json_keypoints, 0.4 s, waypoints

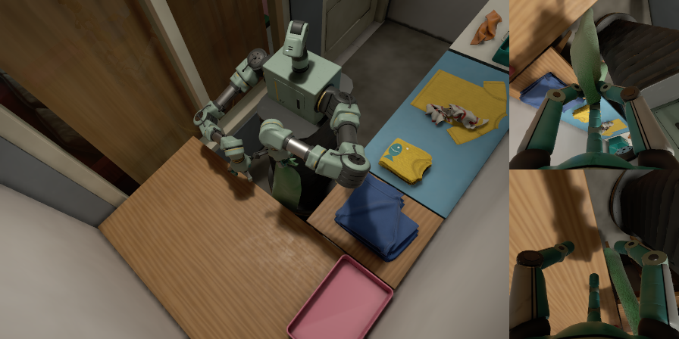R 421 -38 888, -1 -1 -100, -71 70 0, 67, tips 0 -42 147, 36 21 147, -36 21 147. L 328 158 1110, -17 0 -99, -7 -100 1, 4, tips 0 10 147, 4 -11 143, -8 -3 147. Base. Camera 736 606 2204, -24 -41 -88, -67 73 -16
{"right": {"points": [421.7, -37.3, 1008.0, 452.1, -68.8, 888.0, 390.1, -7.2, 888.0], "thumb": [0.0, -41.6, 146.5], "index": [36.2, 21.1, 147.0], "middle": [-35.9, 20.8, 147.1]}, "left": {"points": [348.0, 157.5, 1228.0, 327.0, 146.0, 1109.8, 328.8, 169.9, 1109.5], "thumb": [0.0, 10.1, 146.8], "index": [4.3, -10.9, 143.1], "middle": [-7.6, -2.7, 147.0]}, "base": [0.0, 0.0, 0.000]}

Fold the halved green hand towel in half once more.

{"right": {"points": [421.4, -37.0, 1008.1, 451.9, -68.6, 888.1, 389.9, -7.0, 888.0], "thumb": [0.0, -41.8, 146.8], "index": [36.1, 21.2, 147.1], "middle": [-35.8, 20.6, 147.1]}, "left": {"points": [358.5, 158.6, 1178.3, 335.7, 134.5, 1060.4, 338.9, 183.6, 1060.0], "thumb": [0.0, -17.9, 127.9], "index": [-16.7, 9.8, 122.1], "middle": [26.1, 15.0, 116.0]}, "base": [-0.2, 0.0, 0.000]}
